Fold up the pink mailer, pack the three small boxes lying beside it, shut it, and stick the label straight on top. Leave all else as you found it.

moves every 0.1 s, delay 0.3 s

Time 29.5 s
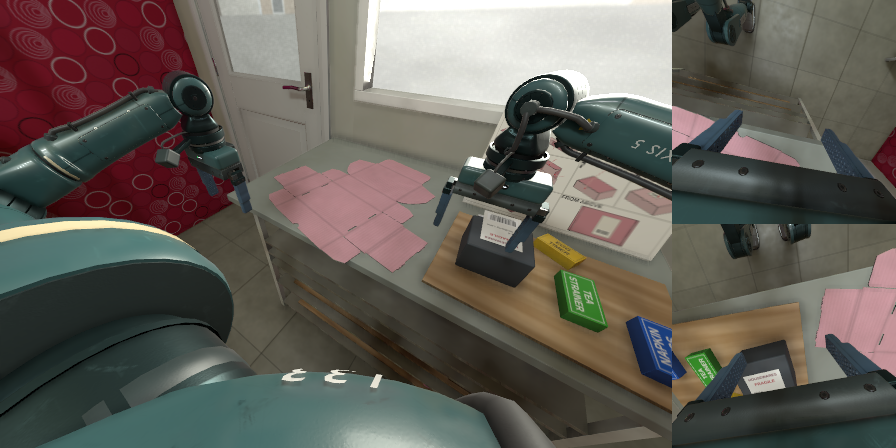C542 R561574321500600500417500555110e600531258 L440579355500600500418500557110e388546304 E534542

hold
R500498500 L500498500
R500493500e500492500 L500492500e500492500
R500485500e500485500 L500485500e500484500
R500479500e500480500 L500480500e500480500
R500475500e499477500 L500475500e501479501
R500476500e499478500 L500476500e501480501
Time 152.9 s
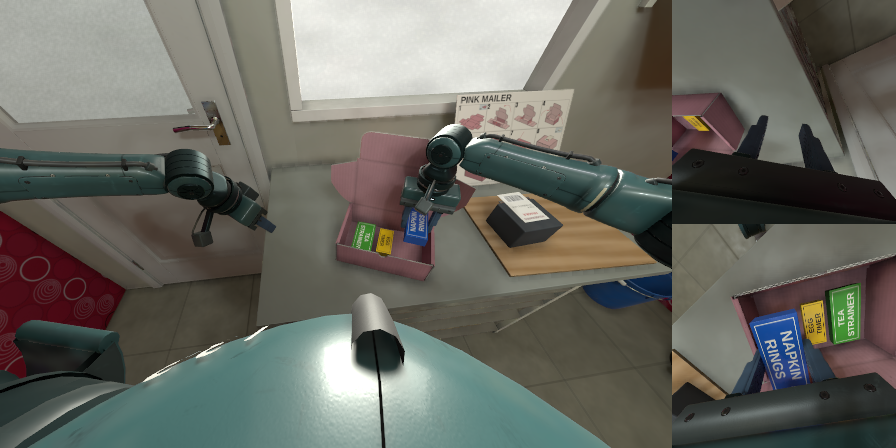C549 R549608338500600500404500528050e604550287 L456604339525591534418500558044e380532286 E507549

R499540500500500500509e495514500
R500535500500500500509
R500527500501500500509
R500519500501500500509
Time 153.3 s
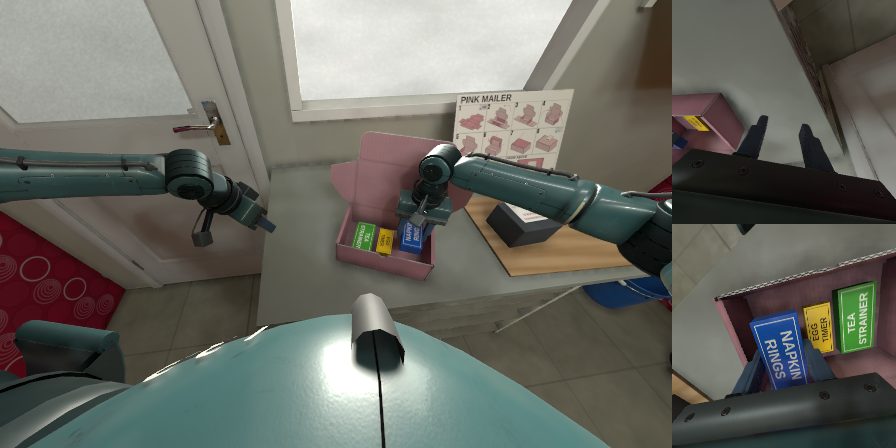C549 R549620339500600500404500528050e602555287 L456604339525591534418500558044e380532286 E507549

R500511500500500500509
R500504500500500500509
R500503499500500500509
hold
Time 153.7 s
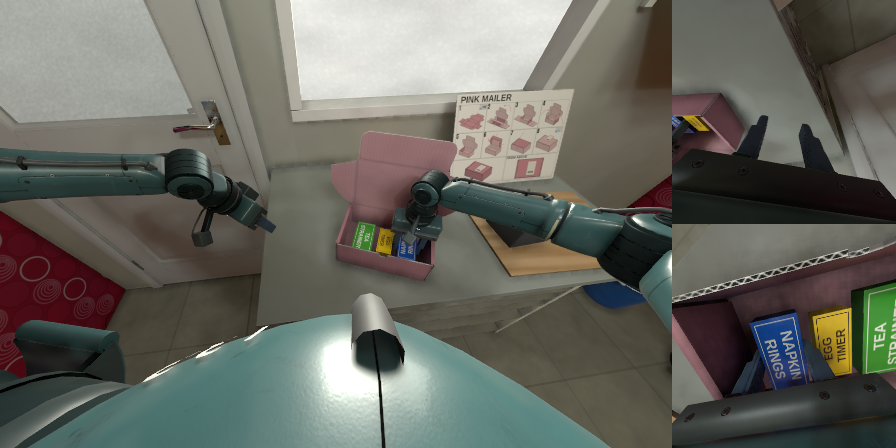C549 R549633339500600500404500528050e600561286 L456604339525591534419500558044e380532286 E507549

hold
hold
hold
R500500500
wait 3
R500500500500500500510 L505496505500505499492
R500498500500500500508 L511493511500510499500
R500488500 L516490516500514498500
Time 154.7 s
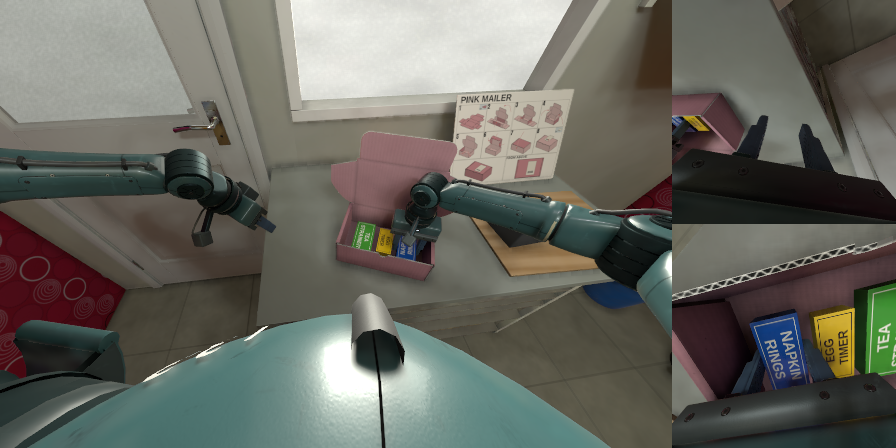C549 R549633339500600500404500528050e600561287 L456604339525591534418500558044e380532286 E507549

R500476500 L519487518501517498500
R499462499 L520486519501518497500
R500452500499499500482 L520486519500518497500
R500451500499495500500 L520487519500518498500
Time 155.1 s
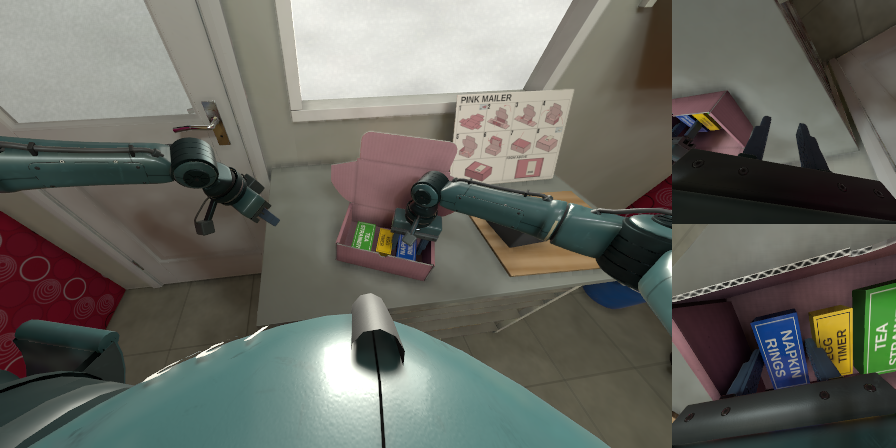C549 R549631339500600500404500528058e601560286 L460602343531590530427502568036e382531289 E507549

R500455500500491500500e504476502 L520487519501518498500
R500462500500486500500 L520487519501518497500
R500468500499483500500 L520486519501518497500e521499518
R500470500499482501500 L519486519501519497500
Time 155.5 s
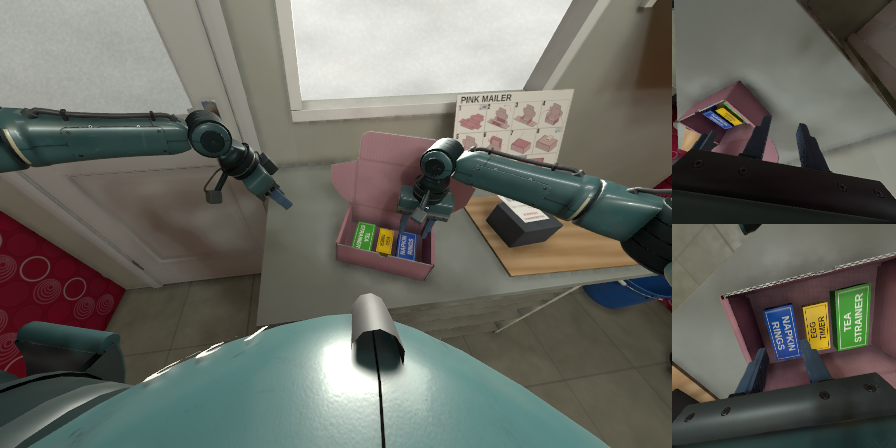C549 R548612339500600500403500524040e603552287 L469595352541589521448504586036e389530296 E507549

R500470500500482501500 L519486519501519498500
R500470500500483500500 L519488518500518498500
R500471500500483500500 L519487519500518497500
R499471500500482500500 L518487519501518497500
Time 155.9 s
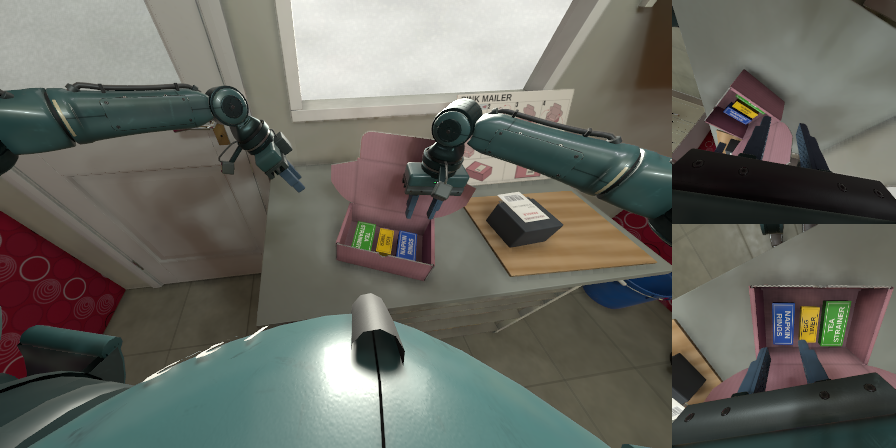C549 R548597339499600500400499501040e604544287 L478589360549587509474504597036e398530304 E507549

R500470500499482500500 L518487519501518498500
R500470500499482500500 L519487519501518498500
R500471500500482500500 L520492517501516497500
R500471500500482500500 L522508508501511498500
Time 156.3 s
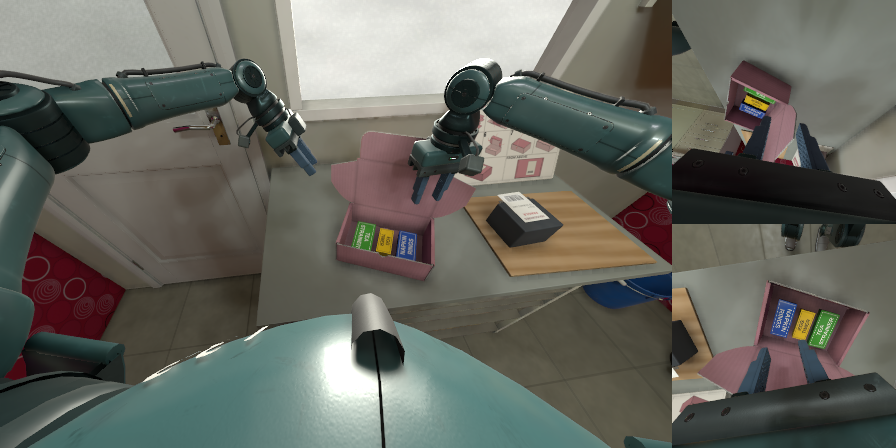C549 R548583338499600500404499474040e604538288 L486583369553585495502504600036e412533312 E507549

R500470500500483501500e497479500 L523524500501505499484
R500472502500483500500e496479500 L519527497
R501474504500482500500e494478500 L514521497
R501477507500482500500e493479500 L507512499500500500500
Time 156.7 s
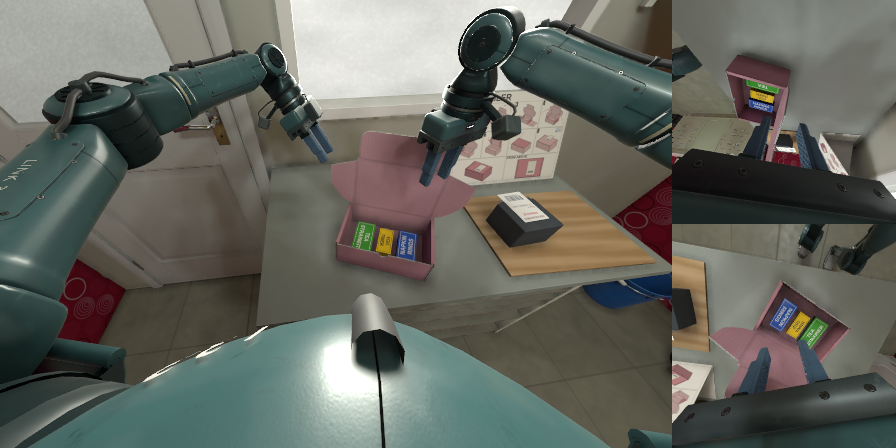C549 R548570338499600499415499448040e602533289 L495582375553583483526503597036e430536318 E507549

R501480510500482500500e491481501
R502485514500482500500e489484503 L500499500
R504490519500483500500e487490505
R505494524500483500500e484496508 L500500500
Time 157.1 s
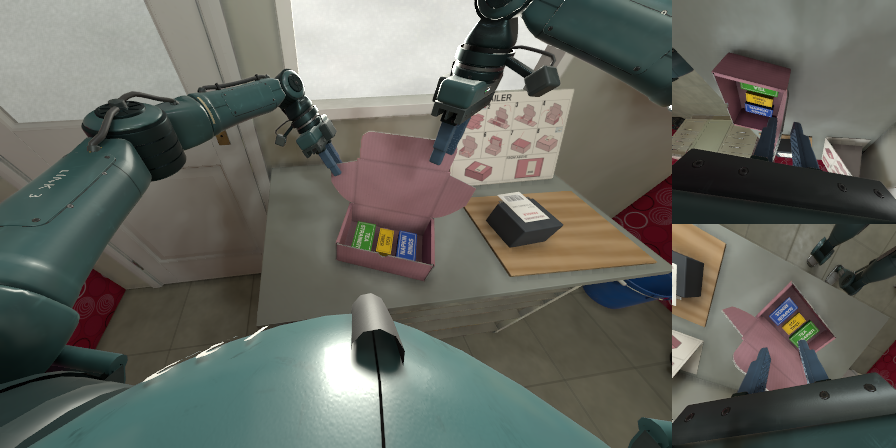C549 R549559340499600498432498427040e600523288 L502591373553583483527503596020e435540319 E507549

R505499527500482500500e481500510
R505505526500483500500e482501509
R505512521500486500500e486505508
R502524512
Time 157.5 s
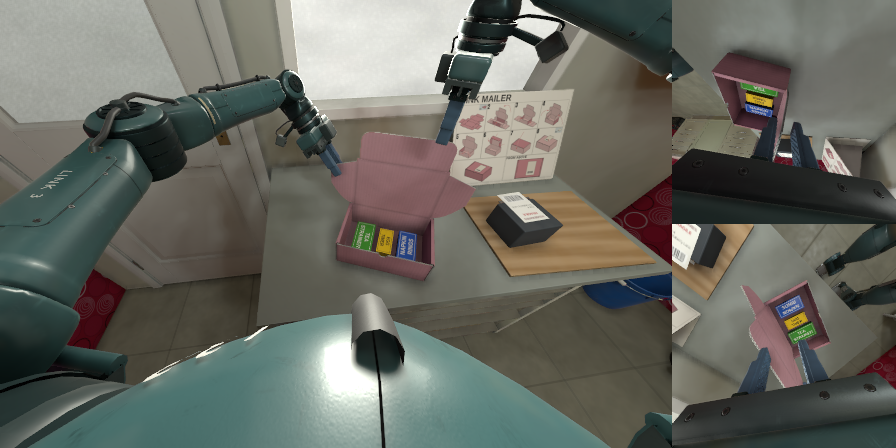C549 R550554348499600498454498411040e594518291 L502591373553583483527503596020e435540319 E507549

R501534504501498500482
R501533500
R500524499
R499513499
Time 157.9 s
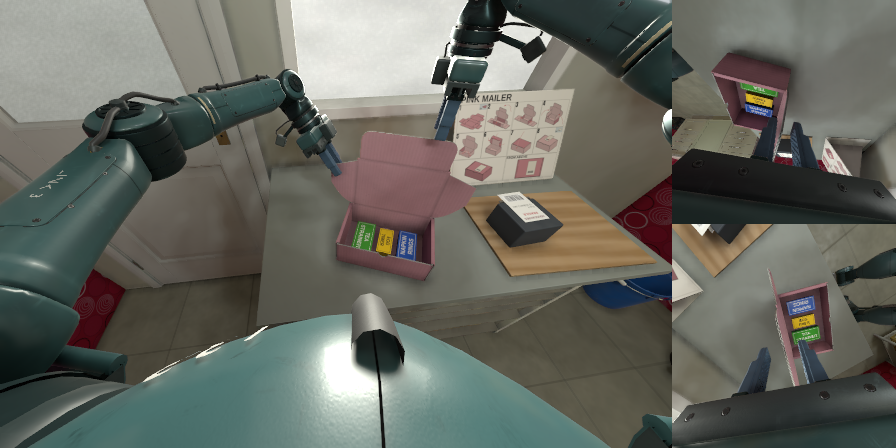C549 R552559357499600497472497404040e588521295 L502591373553583483527503596020e435540319 E507549

hold
hold
hold
hold
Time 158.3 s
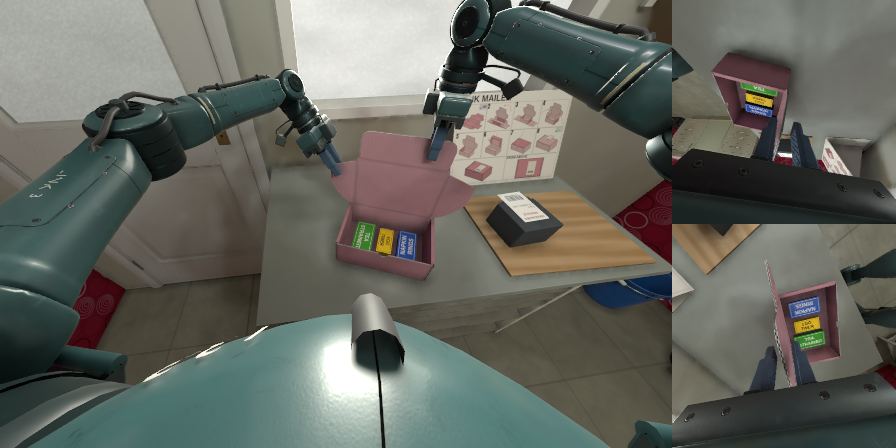C549 R552570357499600498472497404022e591527295 L502591373553583483527503596020e434540319 E507549

hold
R500500500500500500478 L500500500500500500480
hold
hold
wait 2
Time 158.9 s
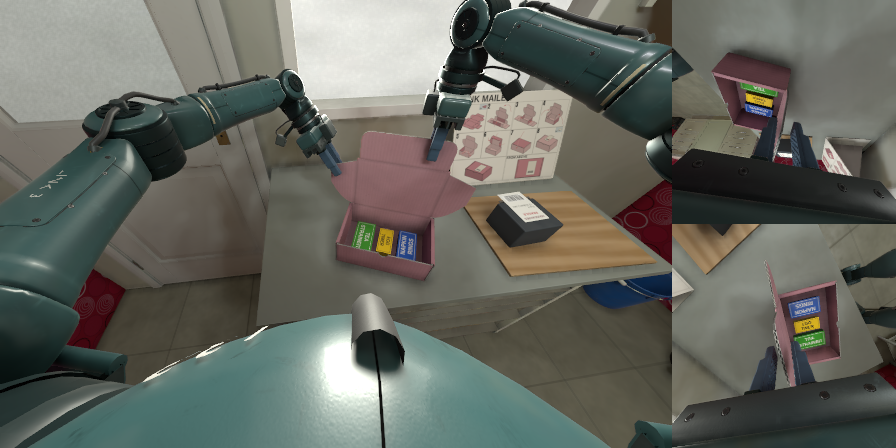C549 R552570357499600498472498404016e591527294 L502591373553583483527503596019e435540319 E507549

hold
R500500499500499500500
R499500498506499498500
R499500496512499496500
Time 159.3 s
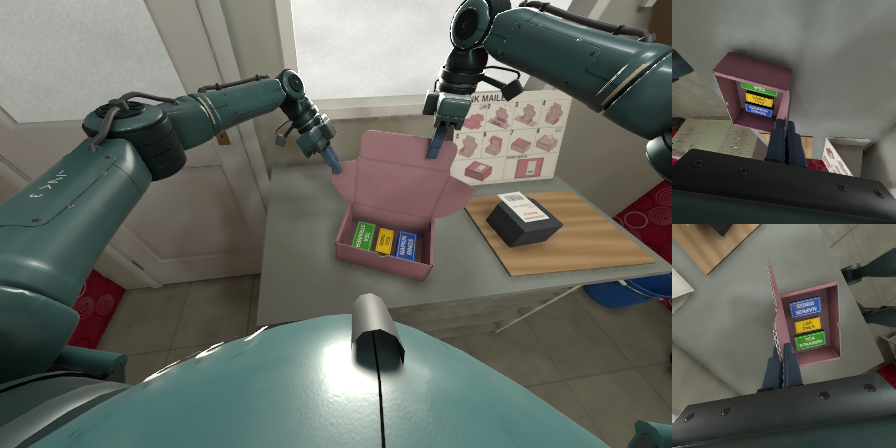C549 R552570357499600498471498404002e591527294 L502591373553583482527503596002e434540319 E507549

R499501495515499496500
R499501495516499495500e519494487
R499501495516499495500e517495488
R499502495517498495500
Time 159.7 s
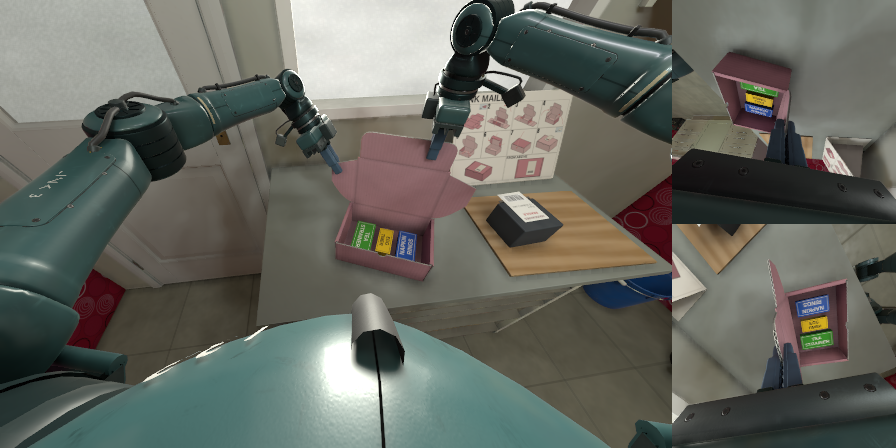C549 R552570356503599511471511405002e595526292 L502591373553583483528502596002e434540319 E507549

R498502496517498495500
R498502495516498495500
R499502496516499495500
R499503496517499495500
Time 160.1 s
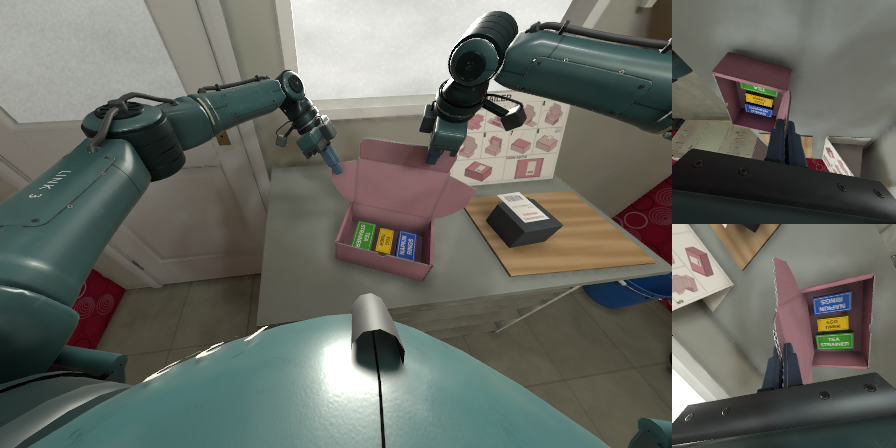C549 R551571354511593536473538411002e603525287 L502591373554583483528502596002e434540319 E507549

R499503496517498495500
R499503496516499495500
R499504496516499495500
R499504497517499495500e503506499
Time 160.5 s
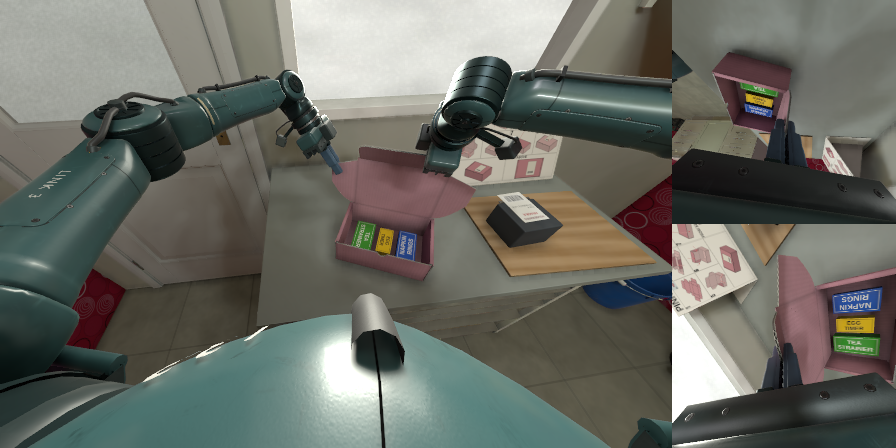C549 R551572352518579559477562425002e607526284 L502591373554583483528502596002e434540319 E507549

R499504497516499495500e500505501
R499504497516499495500
R499505497517499495500
R500505498517499495500
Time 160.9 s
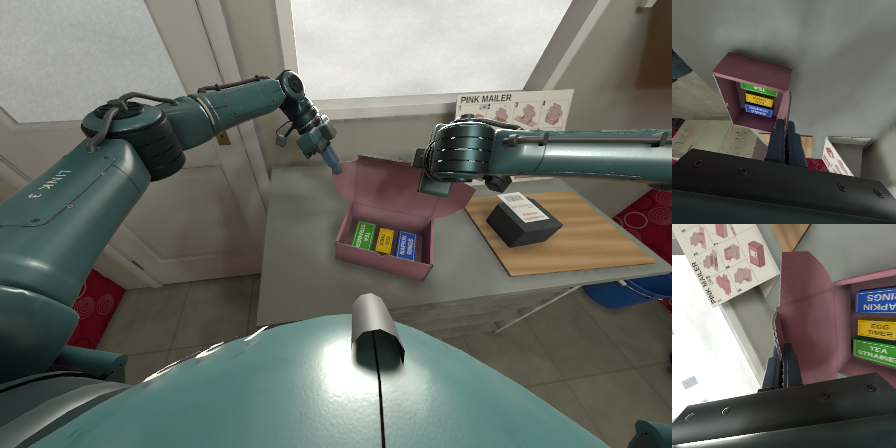C549 R550573351523559577483580443002e608529283 L502591373554583483528502596002e434540319 E507549

R500505498516499495500
R500505498516499495500
R500505499516499495500
R500505499517499495500e491512507 Le501500499
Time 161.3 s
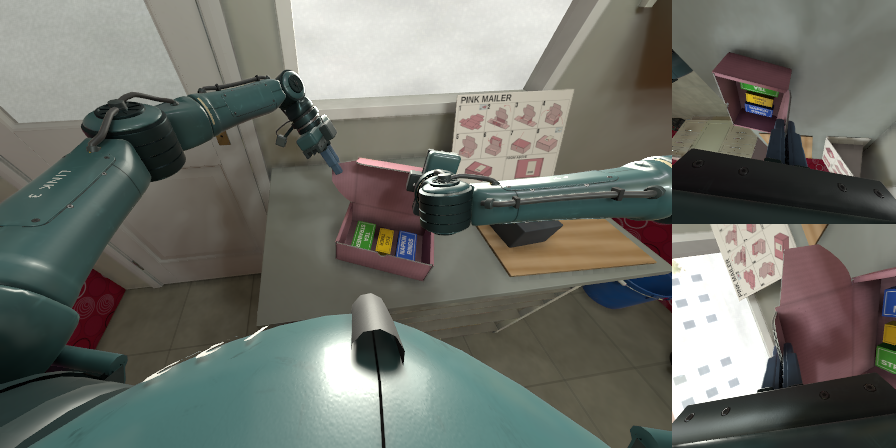C549 R550575350527535590490594466002e606534285 L502591373553583483528502596002e434540319 E507549

R500505499517499495500
R500505500517499495500e493520504
R500505500517499495500e495526501
R500505500517499495500e496528499
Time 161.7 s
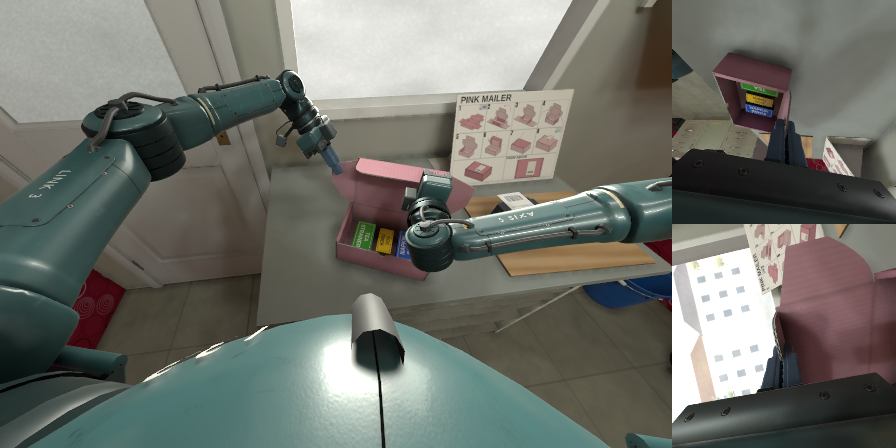C549 R550577349528509596497600492002e603540288 L502591373553583483528502596002e434540319 E507549

R500505500517499495500e496527498
R500505501517499495500e496526497
R500504501516499495500e495525496
R500504500514500496500e495522496
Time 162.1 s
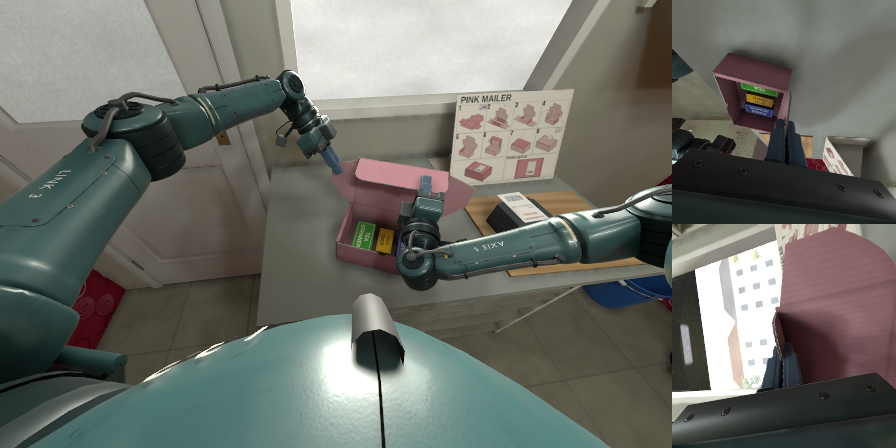C549 R550579350528482594505598517002e600550289 L502591373553583483528502596002e434540319 E507549

R500502500509499497500e498513497
hold
R500500500
hold
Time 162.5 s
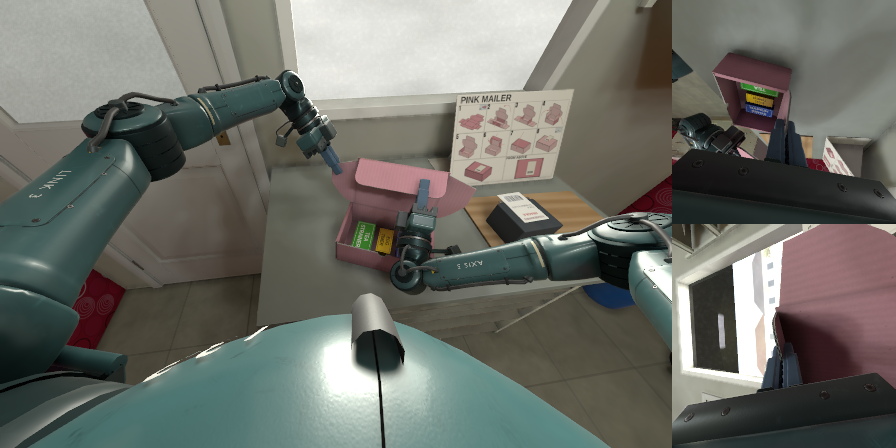C549 R550581350526460588511592538002e597561288 L502591373553583483528502596002e434540319 E507549

R500500500500499500528
R501498499494499502500e509499494
R502497499487500503500e516500489
R502496499484500504500e519502486
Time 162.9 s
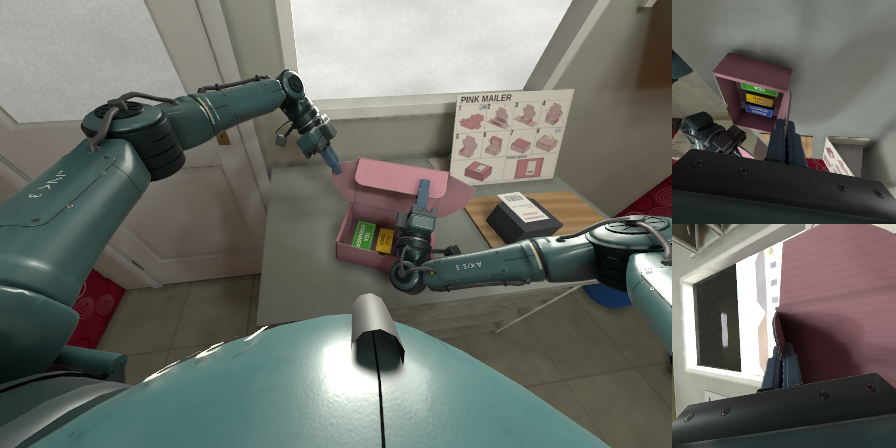C549 R550581350526459588511591539003e597562288 L502591373553583483528502596002e434540319 E507549

R502496498483499505500e518498487
R506495496482500505500e517491489
R508494495482500505500
R509494493482500505500
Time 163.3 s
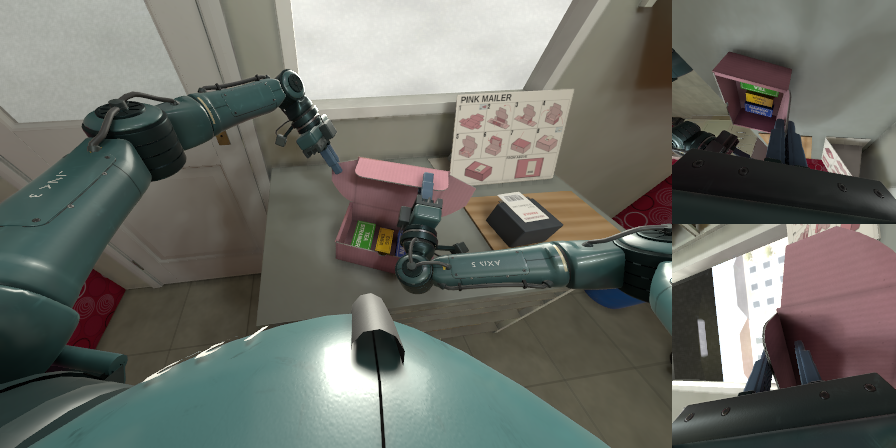C549 R550580349527479594506598521030e603563284 L502591374553583483527502596002e434540319 E507549

R511494492482500505500
R514493492483500505500
R518492492483500505500
R521491491482500505500
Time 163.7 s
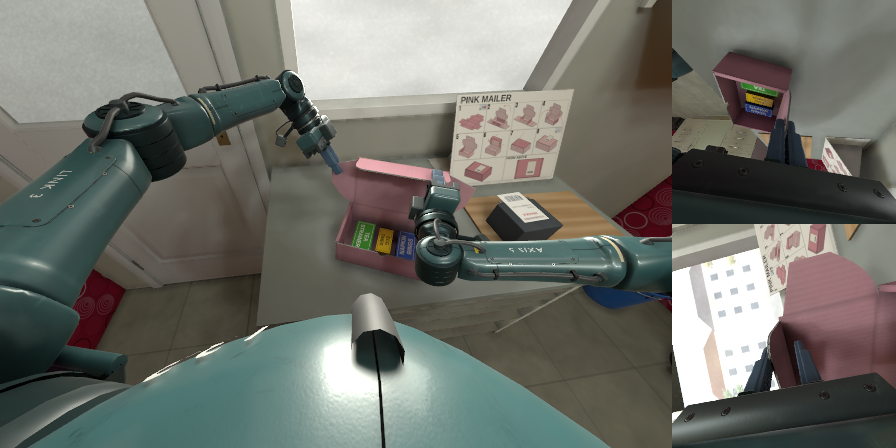C549 R554577346528508596498600493030e610558279 L502591374553583483527502596002e434540319 E507549

R522492491482500505506
R520495494483499507500
R516498497484497509500
R513502501486496511500e513487478
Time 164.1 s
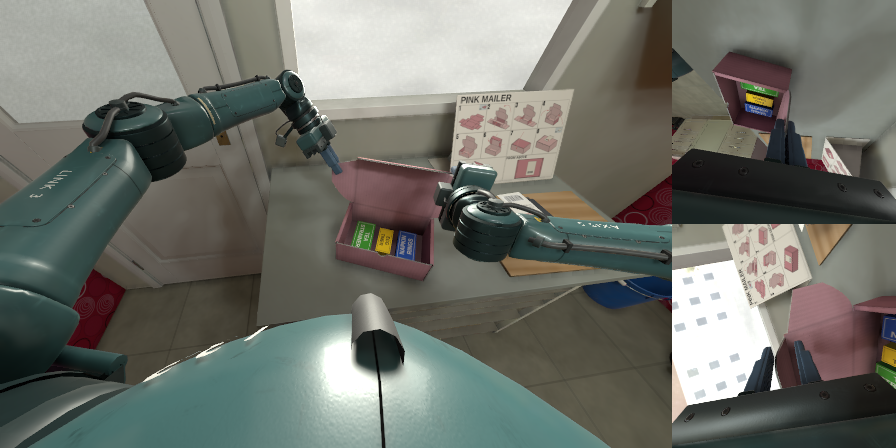C549 R562574342526535590490594466031e618550272 L502591374553583483527503596002e434540319 E507549

R511504503487496512500e510489481
R510505504487495512500
R509505504487495512500
R510504504487495512500
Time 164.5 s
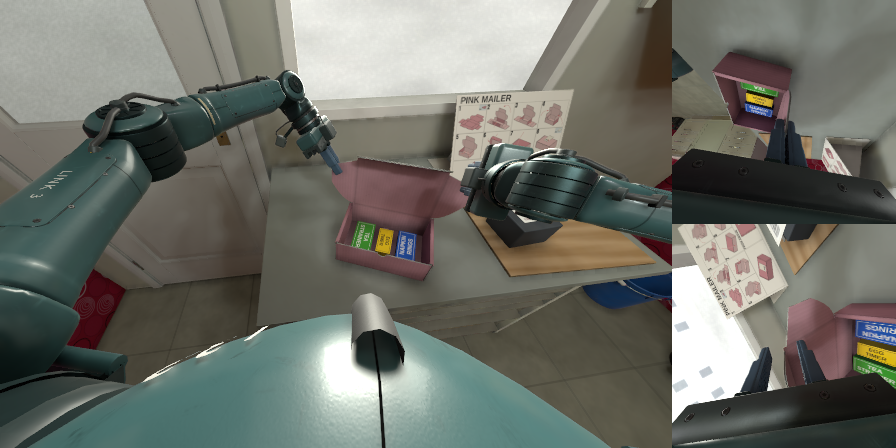C549 R569574342515558580480581445036e626544261 L502591373553583483527503596002e434541319 E507549

R510504504487495513500
R509504504487495513500
R509503504487495512500
R509503503486496512500
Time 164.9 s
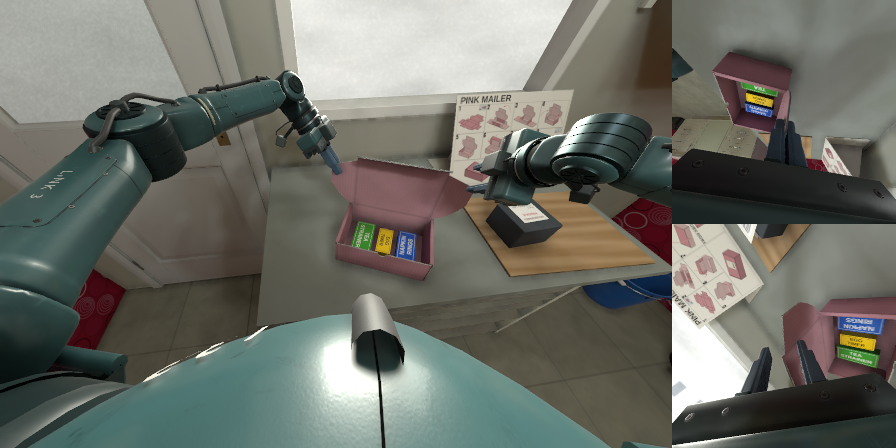C549 R573575344497574568471564429036e629541255 L502591373553583483527503596002e434540319 E507549

R509503503486496512500
R509503503487495512500
R509503503487495512500
R509503502487495511500
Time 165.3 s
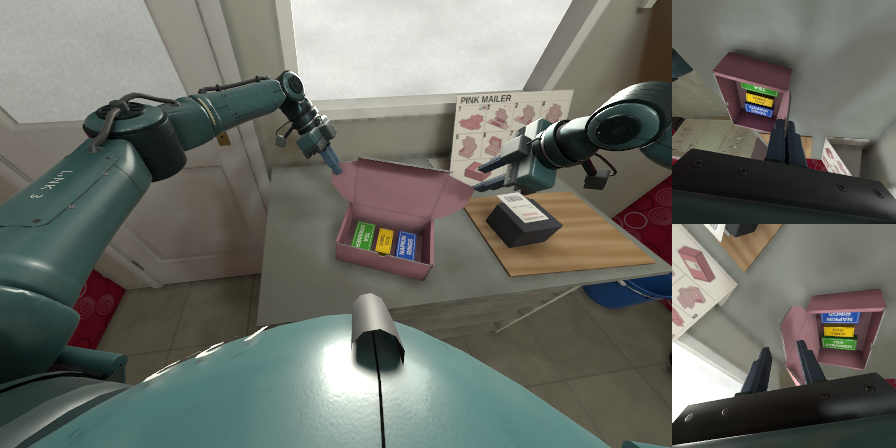C549 R577577345478583551466542416036e629540254 L502591373553583483527503596002e434540319 E507549

R509502502486495511500
R509502503486495511500
R506505504487495511500
R496517504491497507500
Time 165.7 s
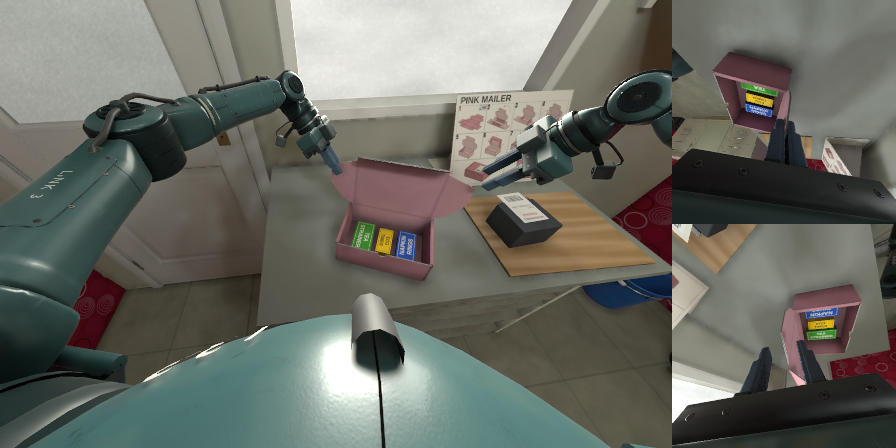C549 R581578346459586531468518407036e627541258 L502591373553583483527503596002e434540319 E507549

R486529505495499503484
R483529505e494508509
R486522504
R492512502
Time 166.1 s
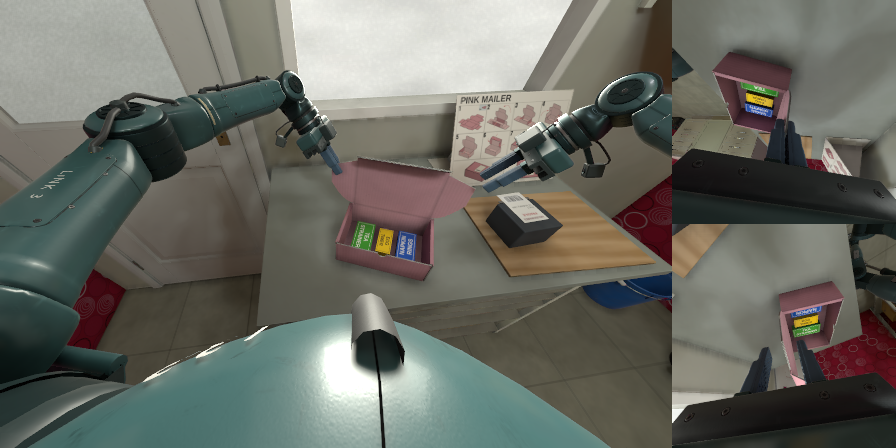C549 R581583348446583514472498404035e623544266 L502591373553583483527503596002e434540319 E507549

hold
hold
hold
hold
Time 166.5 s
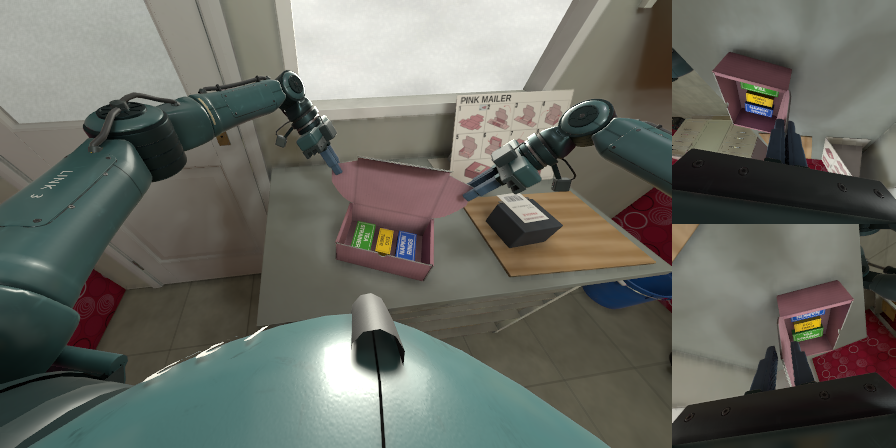C549 R576591350446583513472497404020e621547268 L502591373553583483527503596002e434540319 E507549

hold
R500500500500500501480
hold
R500500500500500500500
hold
R500500499500501500500 L500500500500499500500
R499500498500507500500 L500500498500493501500
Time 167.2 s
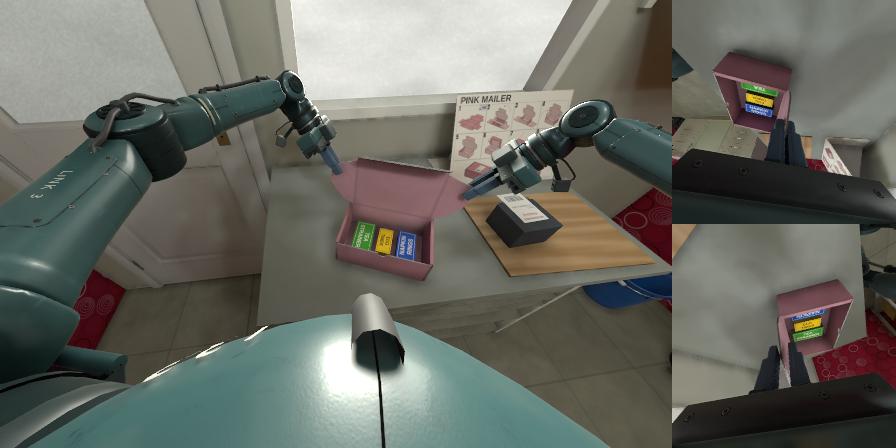C549 R576591350445583513472497404009e621547268 L502591373553583483527503596002e434540319 E507549

R498500496501513500500 L499500495501486501500
R497500494501517499500 L499500492501483500500
R496500494501518499500 L499501492501482500500e473488493
R496500494501518500500 L500500492500482501500
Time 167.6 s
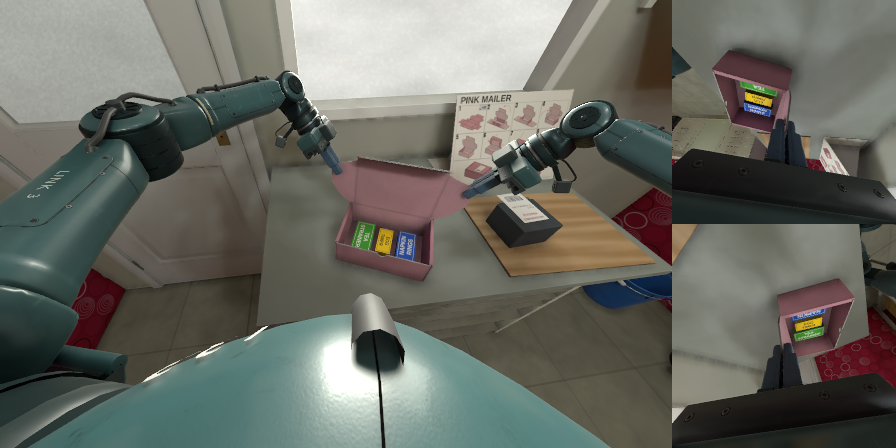C549 R576591349446583516468497405001e622547267 L502591373554583485523503597002e432540318 E507549

R496500494500519500500 L500500492500482501500
R495499494500519500500 L500501492500482501500
R495500494501518500500e505492490 L501501492501481501500
R494500494501518500500e504493492 L501501492501481501500e494479495
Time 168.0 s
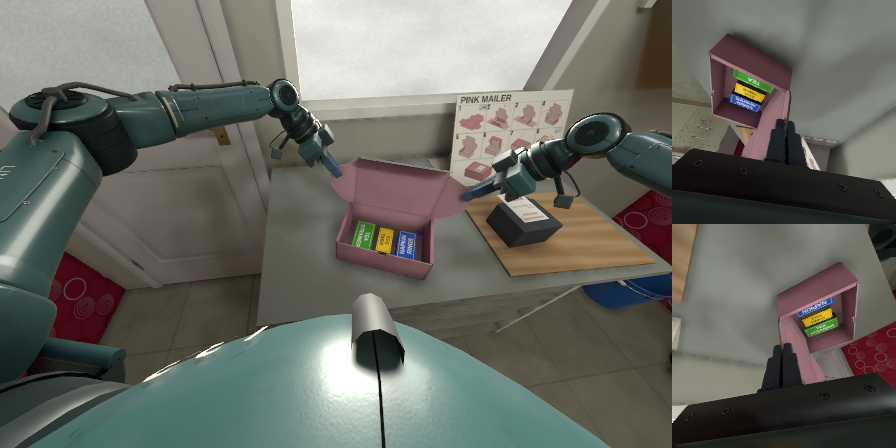C549 R575591347453583531444499417001e627546259 L501591370556583502496501600002e420535316 E507549

R494500495501519500500 L502501492500482501500
R494500495501519500500 L502501493500482501500
R494500495501519500500 L502502493500481501500
R493500496501519500500 L502502493500481501500
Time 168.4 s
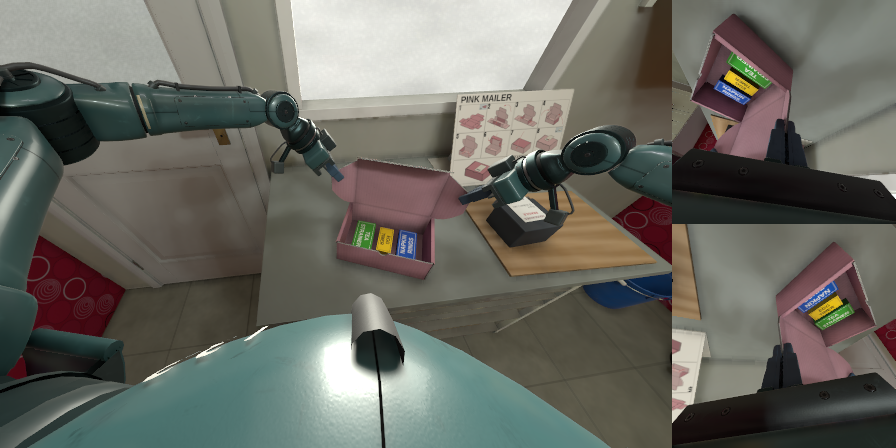C549 R573590344464583544423500436001e629543254 L502590366554582519468499595002e414529313 E507549

R493500497501519500500 L503502494501481501500
R493500497501518501500 L503502494501481501500
R494501497501518501500 L503502494501481500500
R493501497502519500500 L504502494501481500500
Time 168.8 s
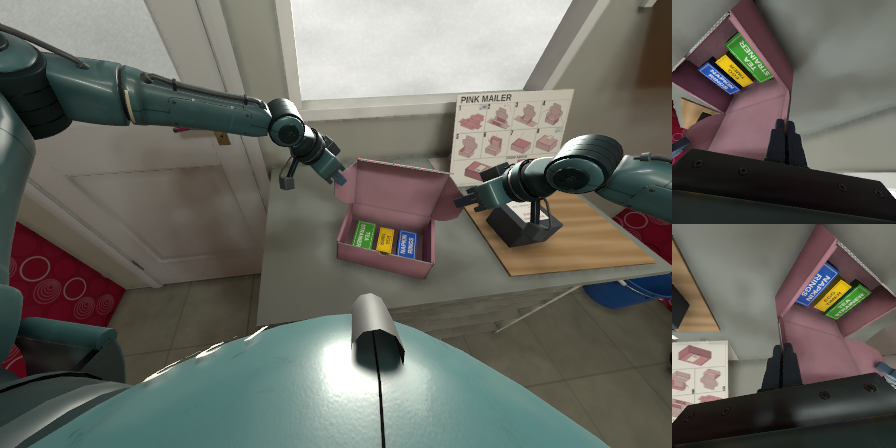C549 R569591342479582554408502461001e629544254 L503591363548581534443499582002e416519312 E507549

R493501497502519500500 L504502495501481500500e517496504
R493501498502519501500 L504502495502481499500e518497504
R493501498503519501500 L504503495502481499500
R493502497504519500500 L504503495503481498500
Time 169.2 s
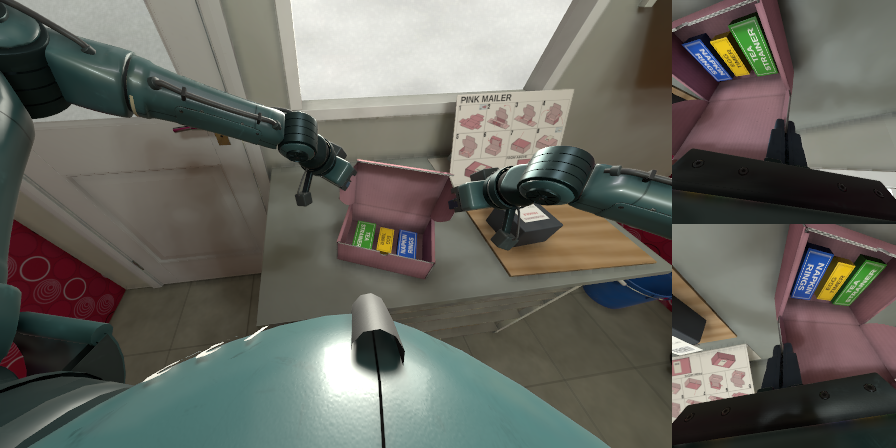C549 R566591340495580560401502488001e627545259 L506591360538580547423498564002e421515312 E507549

R493502497505518500500e487503520 L503504494504481498500
R494504495507515500500e487507516 L502506493507484497500
R495506493510513499500e489512512 L500508491510487496500
R495509491513509497500e492514508 L498510490513491496500
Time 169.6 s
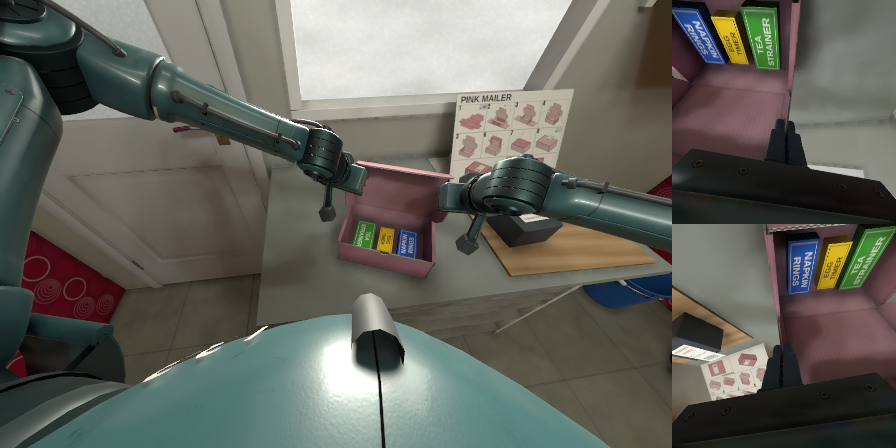C549 R562592339511577563401501516001e622548267 L508592357525577559409499541002e429515314 E507549

R497510490514504496500 L496512491514495496500
R498511488514502495500 L496513490515497496500
R498512488515502495500 L496513490515498496500
R498513490515501495500 L496514491516498496500
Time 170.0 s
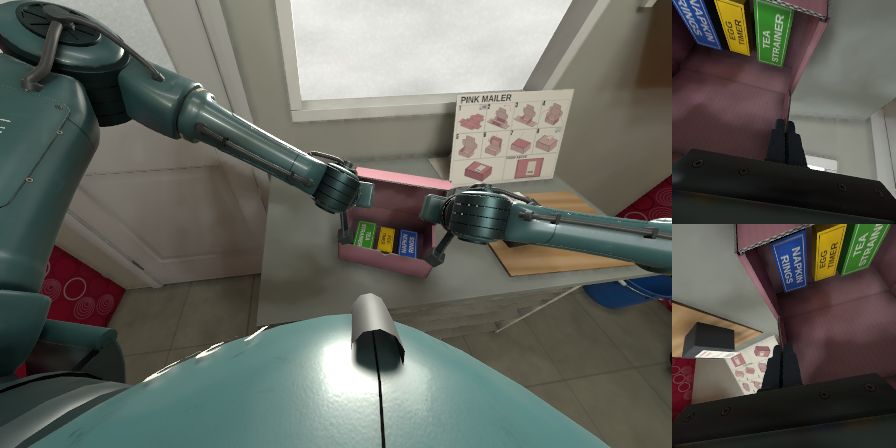C549 R559594337525566571406499534001e617552273 L509594353519566573403501524002e435520316 E507549

R498513491515501495500 L496514492515498496500
R498514492515501495500e491518503 L496515493516499496500e507539503
R499514493514501494500e490517503 L497515494515499496500e503544501
R498512494513501495500e490516502 L497513494514498497500e502542499
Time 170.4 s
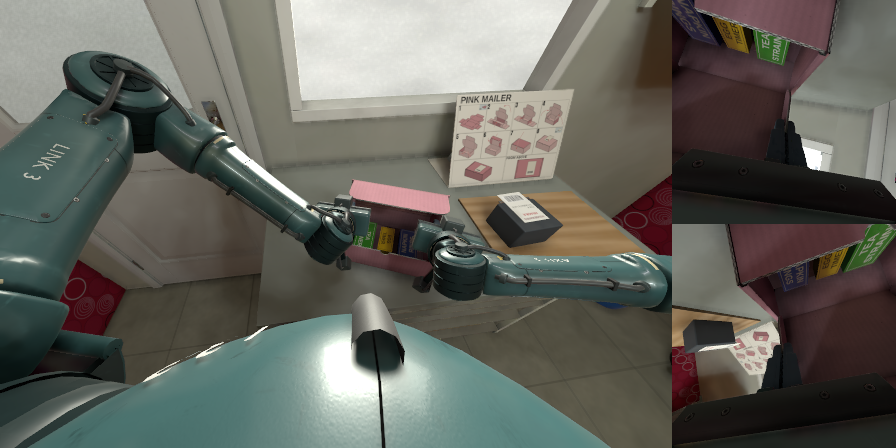C549 R558599332529545584406497534001e615561273 L508599349522545586403503523002e438530319 E507549

R499510495510501496500 L497511495511498498500e500534497
R499505497506501498500 L498507497506498499500e501522497
R500501499
hold
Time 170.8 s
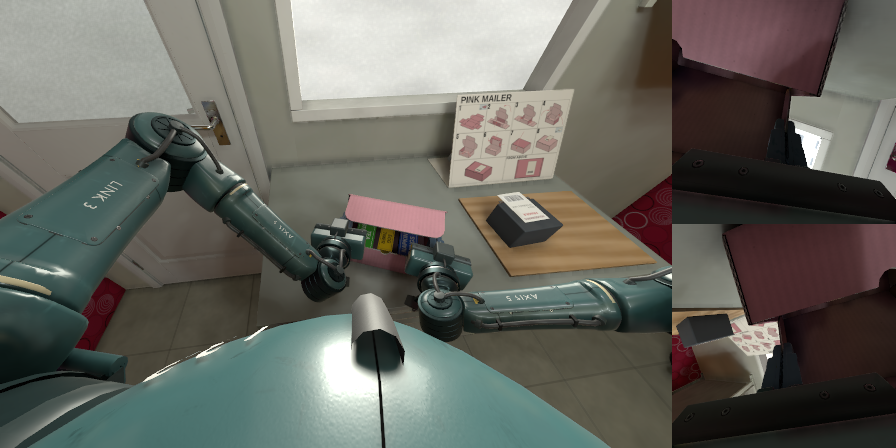C549 R557605329532523592406496534001e611568273 L507605346524523594403504524002e440547319 E507549

L499502501500499501500
hold
hold
hold
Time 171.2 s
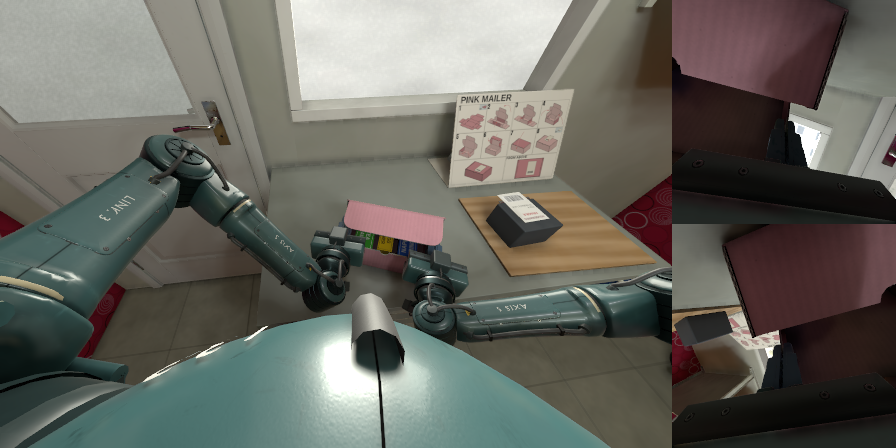C549 R557606328532517593406495534001e610570273 L507606345524518595403504524002e440552318 E507549

hold
hold
R501499500
hold
hold
L500500500500500500500
hold
R501500500
hold
L500500500500499500522
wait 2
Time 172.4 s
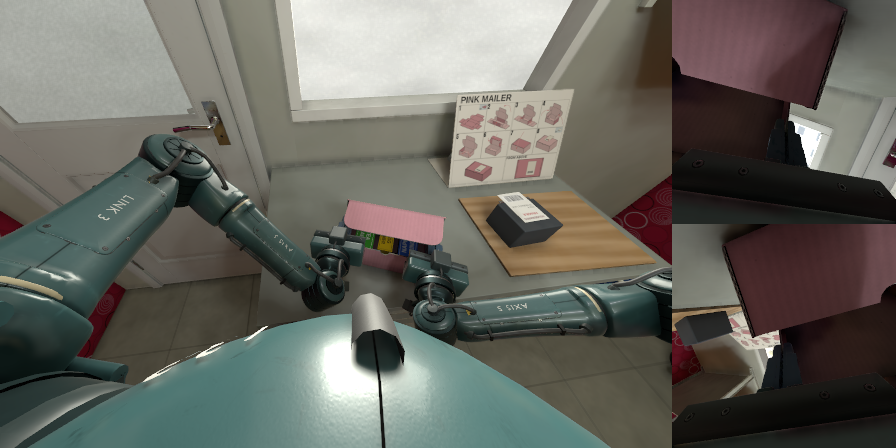C549 R557606328532518593406495534001e610570273 L507606345525518595403505524002e440551318 E507549

L500500500
L500500499
L497499489e495509498
L493496476500500501500e486517496
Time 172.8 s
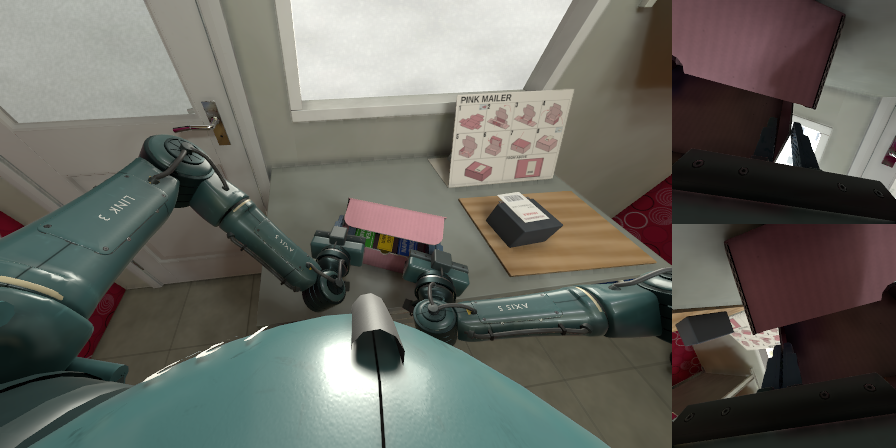C549 R557606328533518593406495534001e610570273 L507606345524518595403504523024e440552318 E507549

R500499500501500499500 L486494478498503504500e475511495
L482493488496507508500e465495496
R500500500 L480493498495510511500e455485494
L480493503494512512540e449482489
